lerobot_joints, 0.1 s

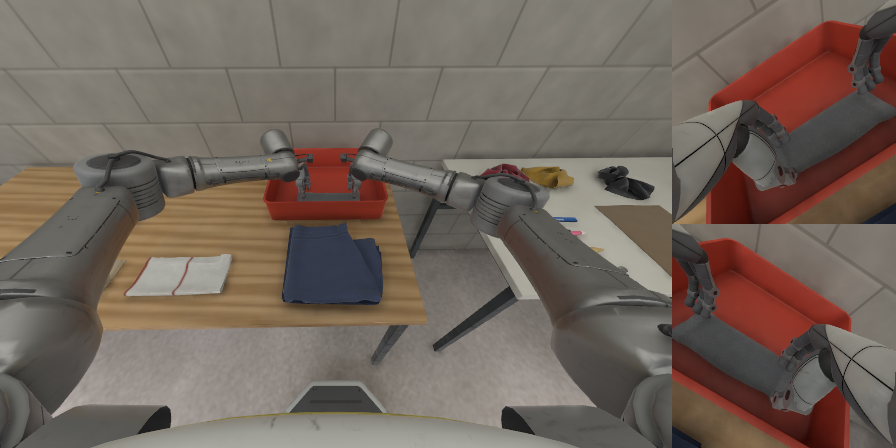R joints 67 31 -68 75 54 -63 61, 780 -62 98, -18 13 -98, 98 6 -17, 41, tips 14 22 134, 25 79 135, 7 79 136, -11 80 132. L joints 73 40 -82 80 63 -53 65, 780 117 97, -17 -13 -98, -98 6 17, 41, tips 14 -22 134, 25 -79 136, 6 -79 135, -11 -80 131. Torso joints 748. Base. Head 0 49. Camera 137 0 644, 66 0 -75, 0 -100 0
{"right_j1.pos": 67.1, "right_j2.pos": 30.5, "right_j3.pos": -68.3, "right_j4.pos": 75.2, "right_j5.pos": 54.4, "right_j6.pos": -63.1, "right_j7.pos": 61.0, "right_grip.pos": 39, "right_thumb_x.pos": 13.9, "right_thumb_y.pos": 21.9, "right_thumb_z.pos": 134.1, "right_index_x.pos": 25.0, "right_index_y.pos": 78.7, "right_index_z.pos": 135.1, "right_middle_x.pos": 6.5, "right_middle_y.pos": 79.4, "right_middle_z.pos": 135.5, "right_ring_x.pos": -11.3, "right_ring_y.pos": 80.1, "right_ring_z.pos": 131.7, "left_j1.pos": 73.1, "left_j2.pos": 39.7, "left_j3.pos": -82.4, "left_j4.pos": 79.7, "left_j5.pos": 62.5, "left_j6.pos": -52.6, "left_j7.pos": 65.0, "left_grip.pos": 39, "left_thumb_x.pos": 13.9, "left_thumb_y.pos": -22.0, "left_thumb_z.pos": 134.1, "left_index_x.pos": 24.6, "left_index_y.pos": -79.0, "left_index_z.pos": 135.8, "left_middle_x.pos": 6.4, "left_middle_y.pos": -79.2, "left_middle_z.pos": 135.2, "left_ring_x.pos": -11.4, "left_ring_y.pos": -80.0, "left_ring_z.pos": 131.3, "t1.pos": 748.4, "forward.pos": 0.0, "left.pos": 0.0, "turn_left.pos": 0.0, "pan.pos": 0.1, "tilt.pos": 48.6}

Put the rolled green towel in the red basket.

{"right_j1.pos": 67.3, "right_j2.pos": 32.6, "right_j3.pos": -69.0, "right_j4.pos": 79.7, "right_j5.pos": 50.8, "right_j6.pos": -62.9, "right_j7.pos": 65.1, "right_grip.pos": 40, "right_thumb_x.pos": 14.0, "right_thumb_y.pos": 21.9, "right_thumb_z.pos": 134.1, "right_index_x.pos": 24.9, "right_index_y.pos": 78.8, "right_index_z.pos": 135.0, "right_middle_x.pos": 6.5, "right_middle_y.pos": 79.2, "right_middle_z.pos": 135.4, "right_ring_x.pos": -12.0, "right_ring_y.pos": 80.3, "right_ring_z.pos": 131.7, "left_j1.pos": 73.1, "left_j2.pos": 41.7, "left_j3.pos": -82.1, "left_j4.pos": 83.9, "left_j5.pos": 57.4, "left_j6.pos": -52.7, "left_j7.pos": 69.5, "left_grip.pos": 39, "left_thumb_x.pos": 14.0, "left_thumb_y.pos": -22.0, "left_thumb_z.pos": 134.1, "left_index_x.pos": 24.7, "left_index_y.pos": -78.9, "left_index_z.pos": 135.8, "left_middle_x.pos": 6.4, "left_middle_y.pos": -78.4, "left_middle_z.pos": 136.1, "left_ring_x.pos": -11.4, "left_ring_y.pos": -80.1, "left_ring_z.pos": 131.3, "t1.pos": 748.4, "forward.pos": 0.0, "left.pos": -0.3, "turn_left.pos": 0.0, "pan.pos": 0.0, "tilt.pos": 48.6}
